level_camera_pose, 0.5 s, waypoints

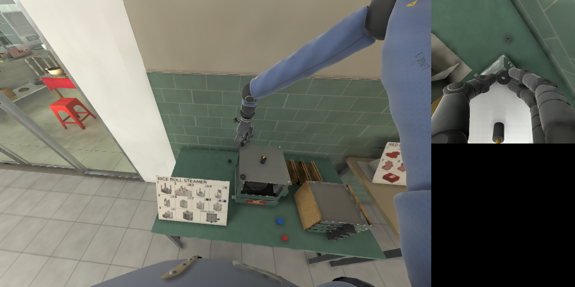R 166 658 644, 0 100 -1, 76 1 65, 23, tips 0 -25 176, 15 20 179, -15 20 178. Base. Camera 975, 0 72 70, 100 0 0
R542664411500600499576501565023t500500500i500500500m500500500 B500500500

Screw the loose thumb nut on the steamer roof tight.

R541664411500600499586501551003t500522491i500479492m500482493
